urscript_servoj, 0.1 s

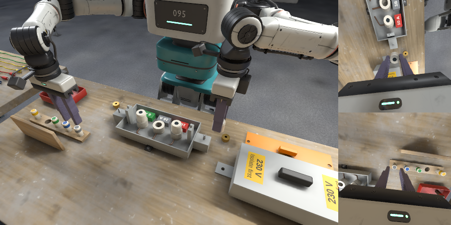R joints 100 30 -100 72 -80 88 -141, 563 -196 93, 0 0 -100, 4 -100 0, 36. L joints 94 55 -80 112 -82 102 148, 415 248 134, 0 0 -100, -100 0 0, 34. Torso joints 336. Base. Camera 807 294 521, -65 -34 -68, -45 89 -2
servoj([1.7517, 0.5228, -1.7444, 1.2589, -1.3967, 1.5438, -2.4603]) # right
rq_move(183) # right
servoj([1.6466, 0.9647, -1.3906, 1.9549, -1.4398, 1.7813, 2.5757]) # left
rq_move(187) # left
set_torso([0.336])
set_base([0.000, 0.000, 0.0000])

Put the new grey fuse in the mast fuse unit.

servoj([1.7437, 0.5254, -1.7466, 1.2633, -1.4023, 1.5342, -2.4586]) # right
rq_move(206) # left
set_base([0.000, 0.000, 0.0004])
